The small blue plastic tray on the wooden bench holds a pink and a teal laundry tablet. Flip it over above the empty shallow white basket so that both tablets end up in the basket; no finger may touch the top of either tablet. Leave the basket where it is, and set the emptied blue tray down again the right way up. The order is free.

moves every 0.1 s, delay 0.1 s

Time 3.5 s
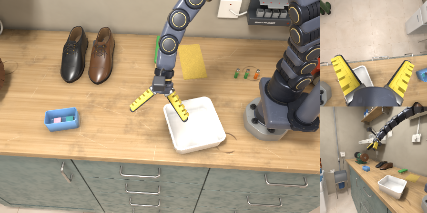C555 R496642347488578439403504525088e537577400

hold
R496501502500502500500
R491503506500504501500
R480508514501509501500
R467514522502515502500
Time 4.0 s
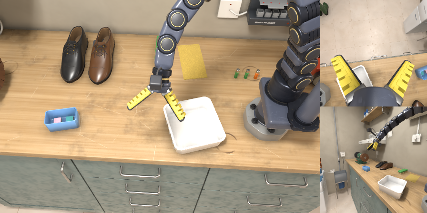C555 R493643349484578440404503529088e536577400

R458518528501519503500
R455520531501520504500
R454520531500521504500
R453520531500521504500
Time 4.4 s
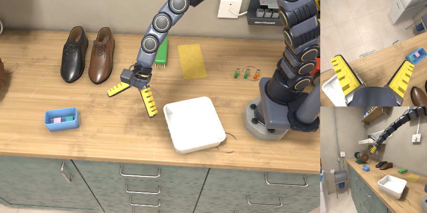C555 R476651361466578448416499554088e530582402

R453520530499521505500
R453522530498521506500
R454522530497521506500
R454524529497521506500
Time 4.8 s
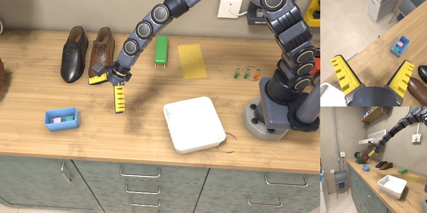C555 R455661374446574460437496577088e521592404

R454524528496521507500
R455527528495520508500
R458528527495519508500e482547479
R461528525496518508500e481546475
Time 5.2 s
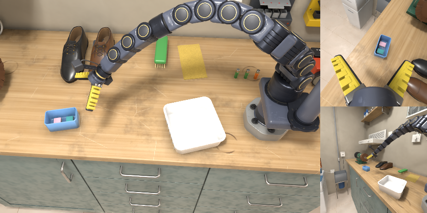C555 R435672386429566474463497593088e512609401

R464527519496515508500e479546476
R467528514497511507500e479546482
R473528510498508505500e482543488
R484520504
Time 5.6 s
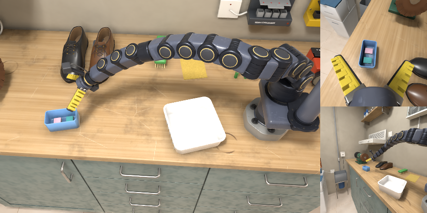C555 R421684395420558486482499598088e503628393

R493510500
R498504499
hold
hold
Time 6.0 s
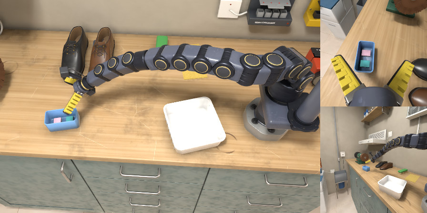C555 R418689396418556488485500599088e500637391

hold
R495506494
R489513489499500500500
R485523486
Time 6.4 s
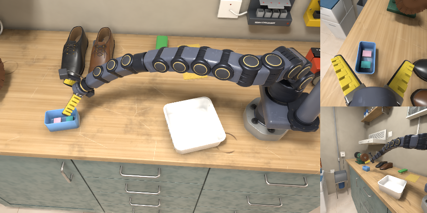C555 R416690394418556487484500599088e499638390

R485531486500500501500
R488533488
R492530493
R494519497499500500500
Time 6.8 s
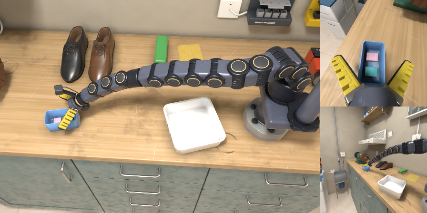C555 R410703389418556487485500599088e495651388

R498511499
R499503500
hold
hold
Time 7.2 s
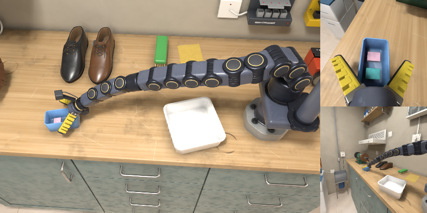C555 R410707388418556487485501599088e493657389

hold
hold
R500500500500500500460
R500500500500500500460
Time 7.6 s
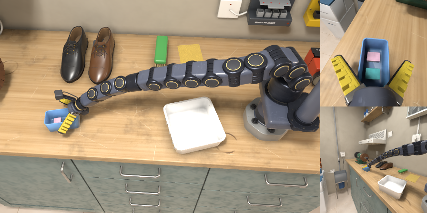C555 R409707388418556487485501599087e493657389

R500500500500500500460
R500500500500500500460
R500499500500500500490
R500499500500500500490
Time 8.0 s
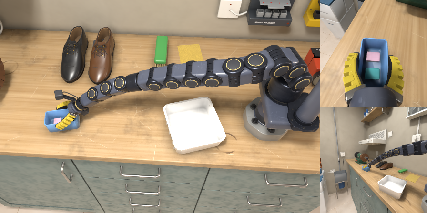C555 R410707388418556487485501599056e493657389

R499497500500500500490
R500493500
R500483501
R500473500
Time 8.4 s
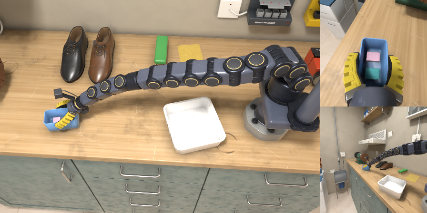C555 R409705388418556487484501599056e493655389

R501471501
R500476500
R500487500
R500495500
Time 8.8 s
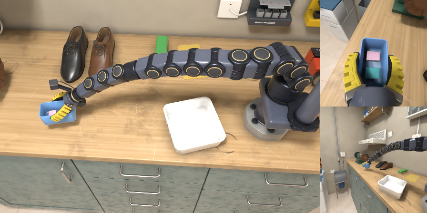C555 R409694388418556487484501599056e493644390

R500498500
hold
hold
R502495500501498501500
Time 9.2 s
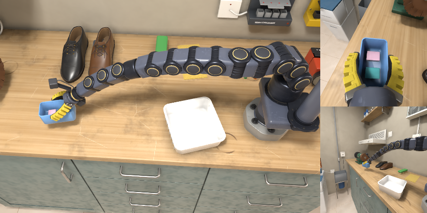C555 R409693388418556487484501599056e493642390

R506490500501496500500
R518486499500492500500
R531485498500488500500e519474509
R543488497501485500500e524469518
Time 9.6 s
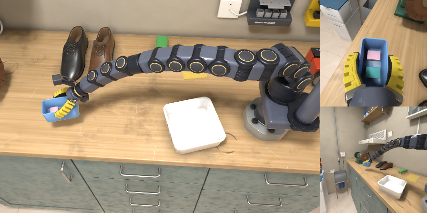C555 R415689388419556480476500597056e496638390

R550491495500482499500
R554496494500481499500
R555498494500481499500e525477545
R556498493500480499500e523479548
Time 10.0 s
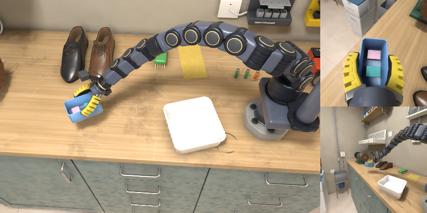C555 R437685386427556461453500588056e508626400

R555496494500480499500e521483545
R555498495500480500500e521487539
R556500496500480500500e521491535
R556499496500480499500e521492530
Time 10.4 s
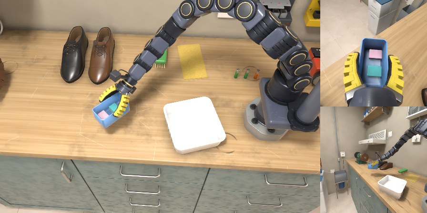C555 R460684383440555442430500571056e519619419

R556500496500480499500e519493525
R556501495501480500500
R557501495501479501500
R556501496504475506500
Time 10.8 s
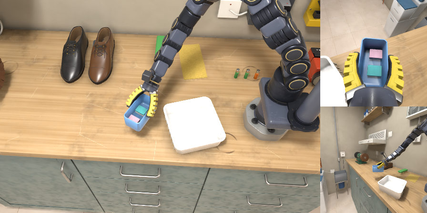C555 R484683380459555427413499548056e528616431

R556502496507470514500
R556502495508464523500
R554501495507461529500
R549501496506459533500
